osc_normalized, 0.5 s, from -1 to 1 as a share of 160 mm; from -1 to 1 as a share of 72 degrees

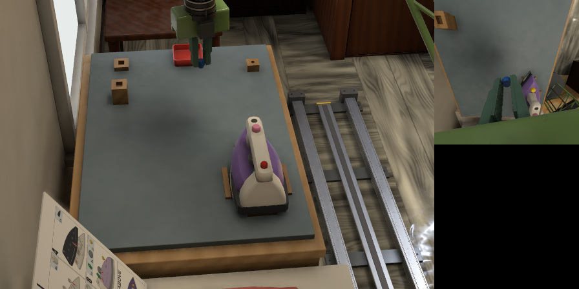R 810 -81 183, 1 0 -100, -59 -81 -1, 16. Base. Camera 70 962 1054, 42 -63 -65, -83 -55 0

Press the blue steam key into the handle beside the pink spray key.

[-0.666, 0.192, -0.051, -0.003, 0.002, 0.000, 0.82, 0.000, 0.000, 0.000]
